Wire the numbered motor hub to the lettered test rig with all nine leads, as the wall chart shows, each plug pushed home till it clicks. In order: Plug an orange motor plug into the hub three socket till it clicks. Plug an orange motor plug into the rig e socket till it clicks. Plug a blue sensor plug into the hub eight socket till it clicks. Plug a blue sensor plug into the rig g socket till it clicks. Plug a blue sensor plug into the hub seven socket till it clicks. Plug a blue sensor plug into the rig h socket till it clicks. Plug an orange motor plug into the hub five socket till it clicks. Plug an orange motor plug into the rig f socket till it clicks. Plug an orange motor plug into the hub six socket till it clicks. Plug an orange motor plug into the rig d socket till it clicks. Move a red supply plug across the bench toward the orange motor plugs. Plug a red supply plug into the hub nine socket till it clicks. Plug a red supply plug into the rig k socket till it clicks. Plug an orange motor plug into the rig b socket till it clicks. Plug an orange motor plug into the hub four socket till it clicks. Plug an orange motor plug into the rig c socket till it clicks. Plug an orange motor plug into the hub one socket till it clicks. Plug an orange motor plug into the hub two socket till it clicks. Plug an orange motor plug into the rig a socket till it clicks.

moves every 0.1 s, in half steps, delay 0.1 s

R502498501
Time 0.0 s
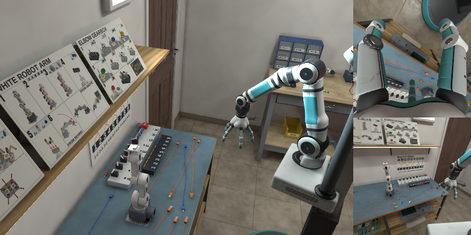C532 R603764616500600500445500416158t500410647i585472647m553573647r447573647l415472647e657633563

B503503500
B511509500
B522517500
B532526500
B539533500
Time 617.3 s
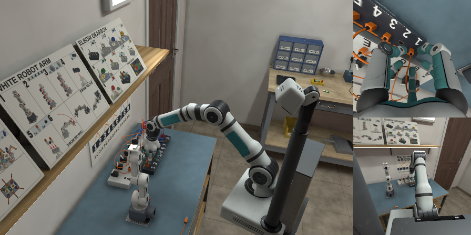C532 R478795602490599503445497417048t500468646i530490647m519526647r482526647l470490646e562682553

R546432488
R546432488
R548432486
R548432486
R547432488
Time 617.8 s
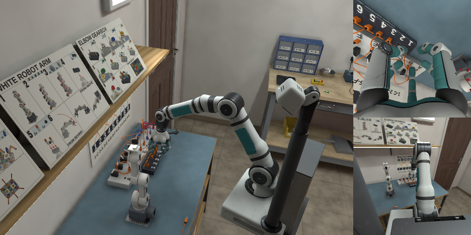C532 R492775598490599503445497417048t500468646i531490647m519526647r481526647l470490646e576669546

R544438485499498497500
R526470467499490491500
R506504445499482485500t500501500i499500500m499499500r500499500l501500500
R499510431501476481500t500503499i495502498m497496498r503495498l504501499
R506500423502474479500t500501500i499500500m499499500r500499500l501500500
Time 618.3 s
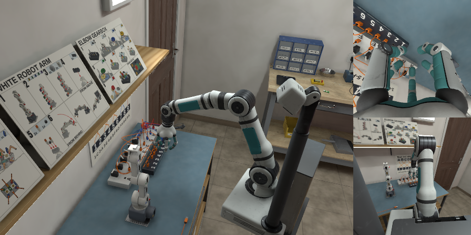C532 R497769588498600503453501412047t500469646i530490647m519526647r481526647l470490646e580665540

R513490421500472477500
R517484423501472475500
R521482424500470477500
R525484424502470479500
R529484425504468480500
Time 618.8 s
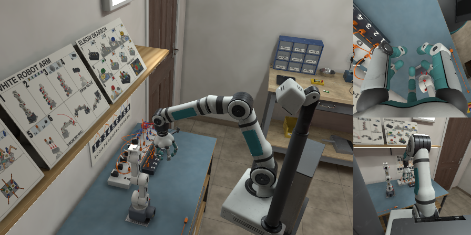C532 R502766567518598507480510403045t500469646i529490646m518525646r482525647l471491646e580664532

R531484426503468482500
R535490428502468484500
R538498429503466486500
R538506431505466487500
R536514435505466487500
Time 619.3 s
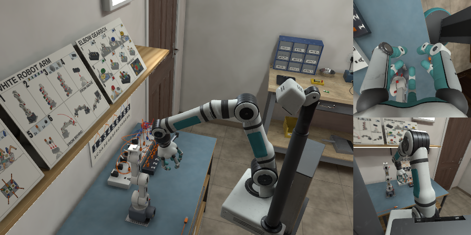C532 R510764547529594518513515402045t500469646i529490646m518525646r482525647l471491646e584661523

R533524438505466487500
R529532441506468485500
R529540442508468486500
R528548444510466487500
R527556446509466488500
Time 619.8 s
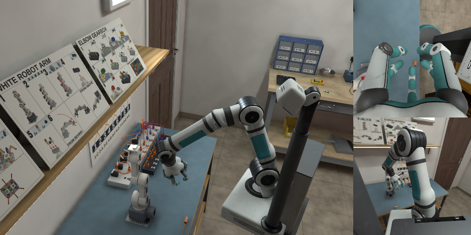C532 R519772531533588535545518413045t500469646i529490646m518525646r482525647l471491646e583662516

R525564447511468489500
R523570451511468489500
R523576453511468489500
R521582457512468492500
R520586460514468492500
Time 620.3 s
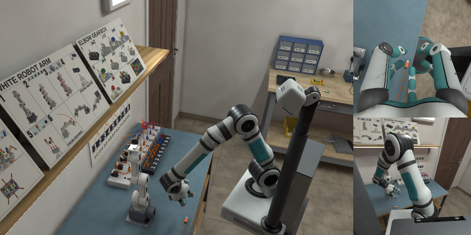C532 R524792518528579554572520433045t500469646i529490646m518525646r482525647l471491646e572669504

R515582467511472494500
R512576475508478495500
R508560486503488497500
R506540496500494500500
R503520499
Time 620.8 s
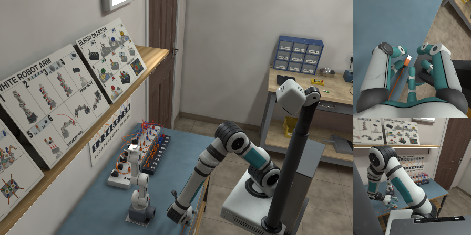C532 R527812511520573565585521451045t500469646i529490646m518525646r482525647l471491646e562679493

hold
R502498501
hold
R504500501
R510508506
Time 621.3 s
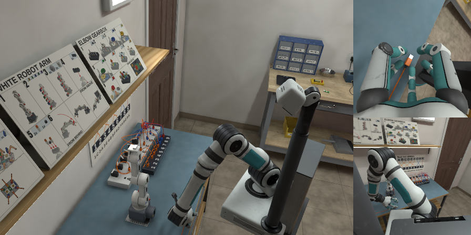C532 R527813511519573565585521451045t500469646i529490646m518525646r482525647l471491646e562679493

R517518511502502501500
R513522510
R507522505t500501500i499501500m499499500r501499500l501500500
R503516499t500505500i495502500m497496500r503496500l504501500
R501508496t500508500i492503500m495493500r505493500l507502500
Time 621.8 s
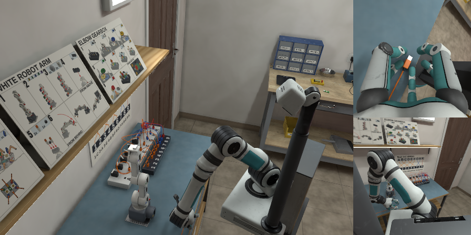C532 R530818512520573566584521451044t500470646i529491646m518525646r482524647l472491646e559682492

R501502496t500510500i490503500m494491500r506491500l510503500
R501502498t500511500i489503500m493490500r507490500l511504500
R499502497t500504500i496501499m498497499r502497499l504502500
R499502497t500500498i497501497m498498497r502496496l503502497
R501502498t500499497i498501496m499498496r501495495l503503495
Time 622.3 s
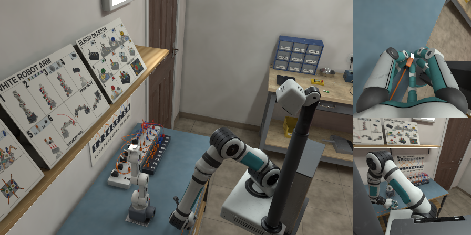C532 R529820511520573566584522451022t500482646i518494646m511515646r490518647l481492647e558683491

R501502496t500500498l503503496
R501502496m499499499
R501502498
R501502498
R501500498
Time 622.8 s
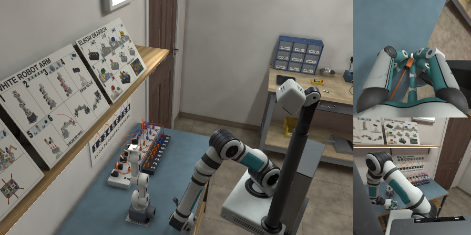C532 R529821510520573566584521451020t500481644i516495643m509513643r491517644l483491644e558684490

hold
R503496499r499496499
R503486499
R502474501
R502462501
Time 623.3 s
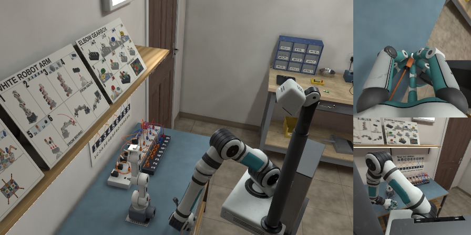C532 R529817510520573566584521451020t500481644i516495643m509513643r491517644l482491644e559682491

R502456501
R502460501
R502472501
R501484503
hold
